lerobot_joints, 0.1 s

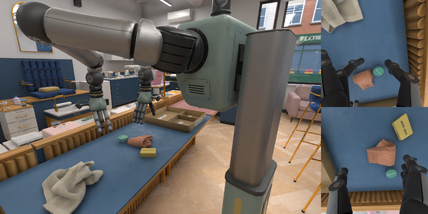R joints 109 2 -112 107 -65 11 90, 421 44 152, 1 0 -100, -24 97 0, 126, tips 0 -76 145, 23 74 147, 0 74 147, -23 74 147. L joints 109 47 -120 108 -71 7 -41, 505 278 142, 0 1 -100, 98 -18 0, 49, tips 0 34 145, 23 -103 129, 0 -32 147, -23 -101 131. Torso joints 818. Base. Camera -222 574 437, 68 -68 -27, -71 -71 0
{"right_j1.pos": 108.7, "right_j2.pos": 2.5, "right_j3.pos": -111.9, "right_j4.pos": 106.9, "right_j5.pos": -64.6, "right_j6.pos": 11.4, "right_j7.pos": 89.7, "right_grip.pos": 100, "right_thumb_x.pos": 0.0, "right_thumb_y.pos": -75.8, "right_thumb_z.pos": 144.9, "right_index_x.pos": 23.0, "right_index_y.pos": 74.3, "right_index_z.pos": 146.5, "right_middle_x.pos": 0.0, "right_middle_y.pos": 73.6, "right_middle_z.pos": 146.7, "right_ring_x.pos": -23.0, "right_ring_y.pos": 74.3, "right_ring_z.pos": 146.5, "left_j1.pos": 109.3, "left_j2.pos": 47.1, "left_j3.pos": -120.5, "left_j4.pos": 108.2, "left_j5.pos": -71.1, "left_j6.pos": 6.6, "left_j7.pos": -41.4, "left_grip.pos": 39, "left_thumb_x.pos": 0.0, "left_thumb_y.pos": 33.9, "left_thumb_z.pos": 144.7, "left_index_x.pos": 23.0, "left_index_y.pos": -103.1, "left_index_z.pos": 128.8, "left_middle_x.pos": 0.0, "left_middle_y.pos": -32.4, "left_middle_z.pos": 146.5, "left_ring_x.pos": -23.0, "left_ring_y.pos": -101.1, "left_ring_z.pos": 130.6, "t1.pos": 817.9, "forward.pos": 0.0, "left.pos": 0.0, "turn_left.pos": 0.0}

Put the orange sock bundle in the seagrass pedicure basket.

{"right_j1.pos": 106.9, "right_j2.pos": -4.5, "right_j3.pos": -111.1, "right_j4.pos": 100.7, "right_j5.pos": -64.7, "right_j6.pos": 11.7, "right_j7.pos": 91.1, "right_grip.pos": 100, "right_thumb_x.pos": 0.0, "right_thumb_y.pos": -75.7, "right_thumb_z.pos": 144.4, "right_index_x.pos": 23.0, "right_index_y.pos": 74.0, "right_index_z.pos": 146.7, "right_middle_x.pos": 0.0, "right_middle_y.pos": 73.4, "right_middle_z.pos": 146.8, "right_ring_x.pos": -23.0, "right_ring_y.pos": 74.0, "right_ring_z.pos": 146.7, "left_j1.pos": 109.4, "left_j2.pos": 47.1, "left_j3.pos": -120.5, "left_j4.pos": 108.1, "left_j5.pos": -71.5, "left_j6.pos": 6.3, "left_j7.pos": -40.6, "left_grip.pos": 39, "left_thumb_x.pos": 0.0, "left_thumb_y.pos": 33.8, "left_thumb_z.pos": 144.8, "left_index_x.pos": 23.0, "left_index_y.pos": -102.4, "left_index_z.pos": 129.3, "left_middle_x.pos": 0.0, "left_middle_y.pos": -33.0, "left_middle_z.pos": 146.6, "left_ring_x.pos": -23.0, "left_ring_y.pos": -102.9, "left_ring_z.pos": 128.8, "t1.pos": 817.3, "forward.pos": 0.1, "left.pos": 0.0, "turn_left.pos": 0.0}
